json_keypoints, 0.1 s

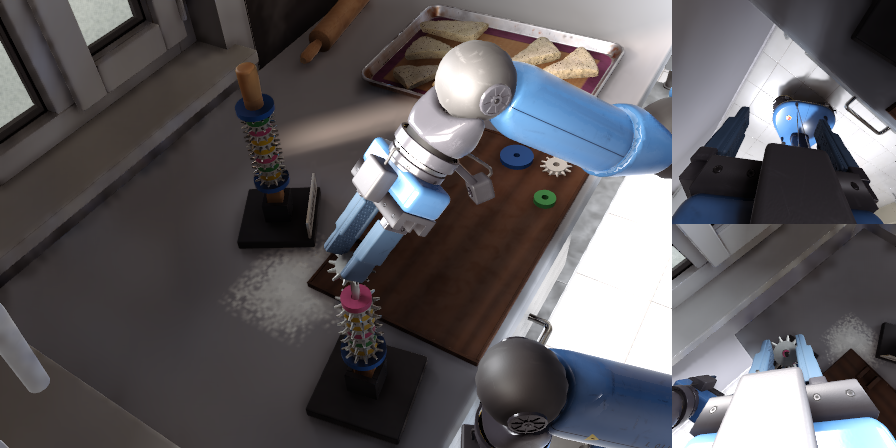R 657 103 280, 56 36 -74, 53 -85 0, 34. L 488 257 82, 0 0 -100, 0 -100 0, 94. Base. Camera 550 561 818, 17 -67 -72, -98 -14 -10
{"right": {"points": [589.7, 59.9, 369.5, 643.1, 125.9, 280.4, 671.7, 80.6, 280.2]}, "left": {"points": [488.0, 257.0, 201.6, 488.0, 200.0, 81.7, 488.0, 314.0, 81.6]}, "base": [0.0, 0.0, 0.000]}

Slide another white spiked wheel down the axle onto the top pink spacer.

{"right": {"points": [589.8, 59.4, 365.1, 652.1, 111.3, 276.1, 662.9, 94.1, 276.0]}, "left": {"points": [487.9, 256.7, 201.8, 487.9, 199.7, 81.8, 487.9, 313.7, 81.8]}}
